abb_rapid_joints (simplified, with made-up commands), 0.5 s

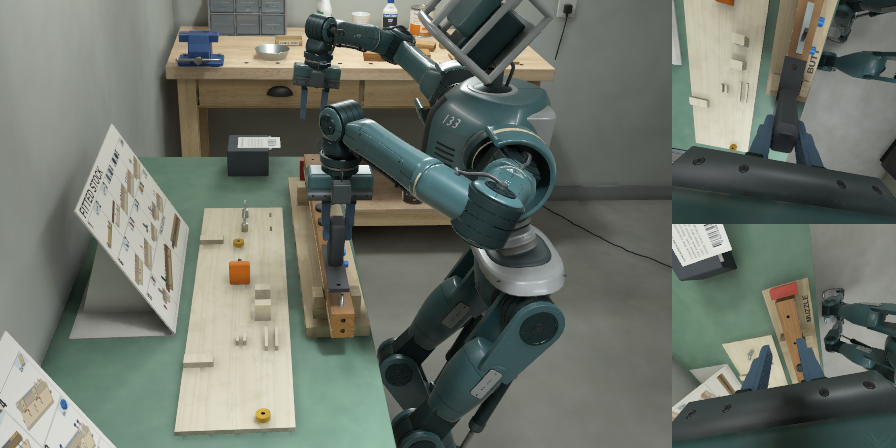R joints 115 75 -92 118 -73 99 -44, 373 -312 1082, 8 9 -99, -100 1 -8, 35. L joints 122 67 -100 119 -70 100 143, 364 285 1079, 1 0 -100, -100 -1 -1, 28. Torso joints 380. Base. Camera 489 1491 1733, -9 -88 -47, -100 8 3
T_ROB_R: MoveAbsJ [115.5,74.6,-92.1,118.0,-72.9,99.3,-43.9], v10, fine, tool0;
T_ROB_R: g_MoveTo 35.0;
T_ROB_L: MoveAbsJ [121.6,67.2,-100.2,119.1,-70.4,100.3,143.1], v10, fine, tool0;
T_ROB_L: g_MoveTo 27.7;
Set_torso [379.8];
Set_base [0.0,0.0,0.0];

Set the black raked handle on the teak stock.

T_ROB_L: MoveAbsJ [121.3,68.6,-100.4,121.8,-71.6,99.7,144.6], v30, fine, tool0;
T_ROB_L: g_MoveTo 0.5;
Set_base [-0.2,0.0,0.0];
